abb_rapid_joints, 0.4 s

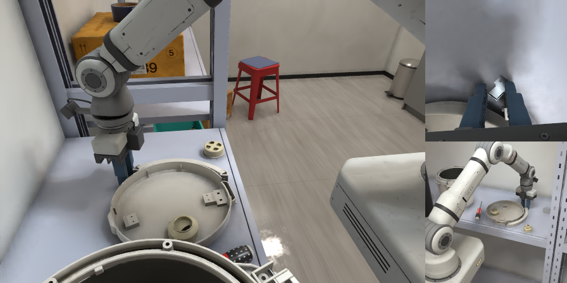R joints -75 52 78 0 50 -1, 228 624 13, 0 0 -100, 97 -25 0, 21. Torso joints 554. Camera -240 512 408, 82 -12 -57, -14 -99 1
MoveAbsJ [-74.9,51.6,78.0,0.1,50.4,-0.9], vmax, fine, tool0;
g_MoveTo 20.8;
Set_torso [554.4];

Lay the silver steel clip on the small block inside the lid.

MoveAbsJ [-75.0,51.5,78.1,0.1,50.4,-0.8], vmax, fine, tool0;
g_MoveTo 15.7;
